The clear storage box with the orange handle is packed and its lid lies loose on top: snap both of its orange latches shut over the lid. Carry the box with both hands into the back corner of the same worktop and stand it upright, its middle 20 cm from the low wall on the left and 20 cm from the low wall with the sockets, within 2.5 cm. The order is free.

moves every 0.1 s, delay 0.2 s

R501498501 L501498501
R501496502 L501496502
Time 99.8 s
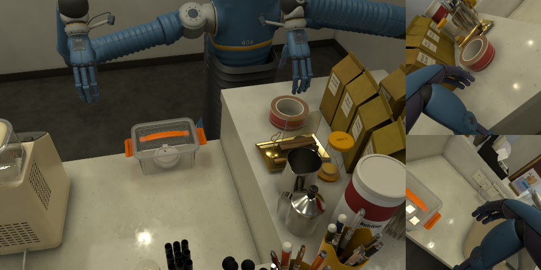C545 R418656457500600500521500402116t515473639i523611642m506611642r489611637e371690553 L570663479500600500479500598116t515527639i523389642m506389642r489388637e681642536

R501491502e501496500 L501492502e497495499
R501485503e501491500 L501486502499500500500e497489501
R501480503499500500500e500485502 L501480503e497482503
R501478502e502486498 L501479503e497482502
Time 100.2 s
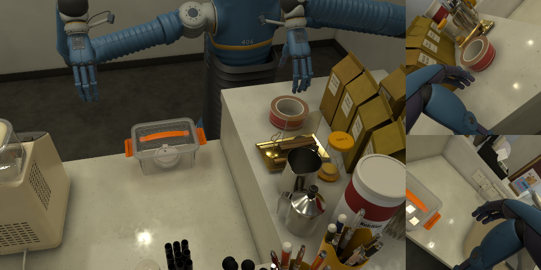C545 R418652457500600500521500402116t515473639i523611642m506611642r489611637e371687553 L570659478500600500479500598116t515527639i523389642m506389642r489388637e681639536

R501472501e504483495 L501473502e496477503
R501474501e504482496 L501474501e496477503
R501478501e502482500 L501478501e496479502
R501477501e501480501 L500478501e496478502
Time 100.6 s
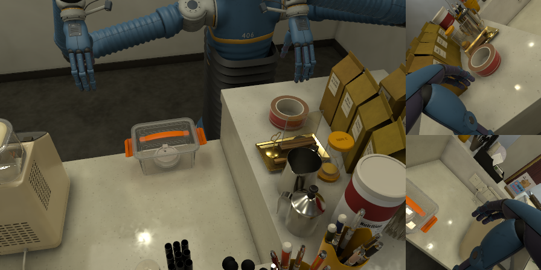C545 R418643457500600499521499402116t515473639i523611642m506611642r489611637e372680552 L570650479500600500479501598116t515527639i523389642m506389642r489388637e681629538

R501478502e501481501 L501479501e497479502
R501478502e501482500 L501480501e497480501
R501477501e502481500 L501478501e497480501
R501476501e502480500 L501476501e497478501
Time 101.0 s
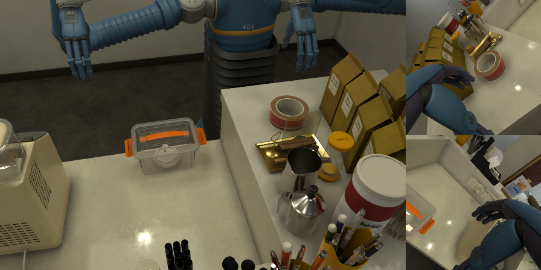C545 R418634457500600500521500402116t515473639i523611642m506611642r489611637e373671552 L570641479500600500479500598116t515527639i523389642m506389642r489388637e680620540

R501476501e501479501 L501476502e497477502
R501478501e501480501 L501479502e497479501
R501477501e501480501 L501479501e497479501
R502476501e501480500 L501477500e497478501
